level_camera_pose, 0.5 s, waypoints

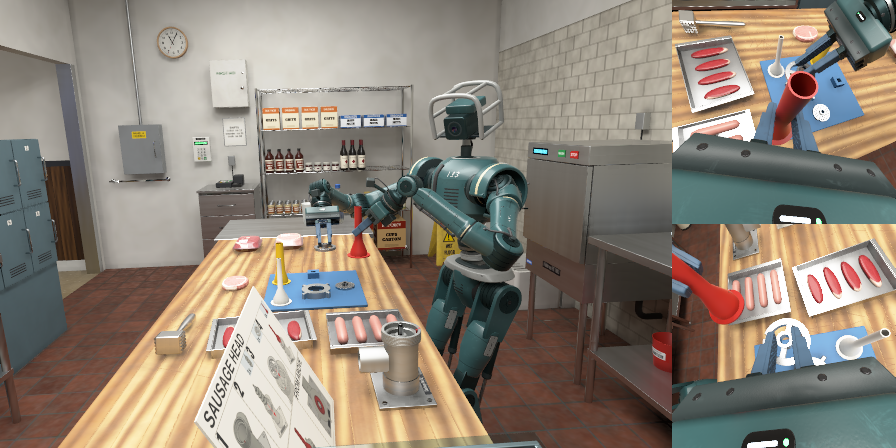R -47 354 1402, 7 71 -70, -100 1 -9, 21. L 59 305 1322, -69 66 29, 39 1 92, 22. Base. Camera 567, -1 21 98, 100 3 0
R488589600507571430400501491021 L515576580431566529539501592022 B500500500

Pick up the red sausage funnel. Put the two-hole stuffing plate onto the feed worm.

R488588601507571430400501491011 L515576580431566529539501592012 B529582565
